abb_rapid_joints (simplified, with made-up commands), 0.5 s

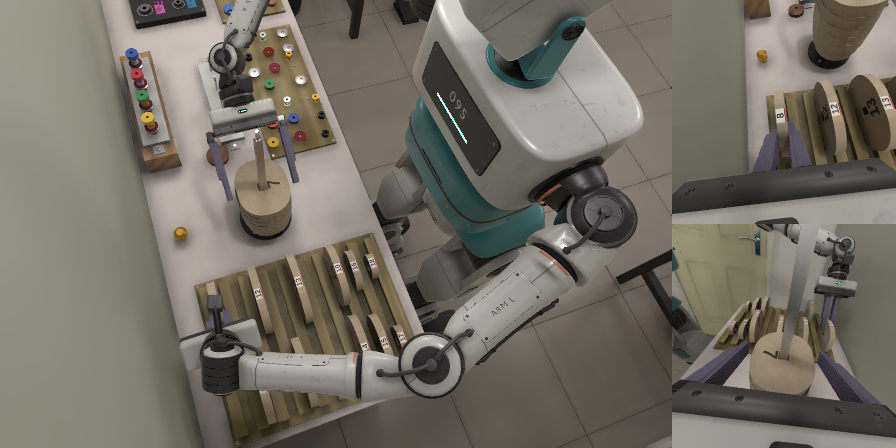R joints 87 62 -119 99 -13 41 -108, 432 -132 130, 6 89 -45, 100 -7 0, 127. L joints 74 19 -88 46 -69 68 104, 599 80 56, -3 -50 -87, -100 6 0, 15. Torso joints 366. Base. Camera 553 338 1057, -23 -33 -92, -92 39 8
T_ROB_R: MoveAbsJ [86.6,62.4,-119.4,99.4,-13.3,40.6,-108.4], v10, fine, tool0;
T_ROB_R: g_MoveTo 127.3;
T_ROB_L: MoveAbsJ [74.3,19.2,-87.5,45.6,-69.0,67.8,104.4], v10, fine, tool0;
T_ROB_L: g_MoveTo 15.4;
Set_torso [366.0];
Set_base [0.0,0.0,0.0];

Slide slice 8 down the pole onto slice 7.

T_ROB_R: MoveAbsJ [93.6,68.0,-120.2,101.0,-16.5,46.7,-100.1], v150, fine, tool0;
T_ROB_R: g_MoveTo 123.3;
T_ROB_L: MoveAbsJ [79.3,22.4,-87.1,52.2,-68.7,70.8,109.8], v150, fine, tool0;
T_ROB_L: g_MoveTo 10.6;
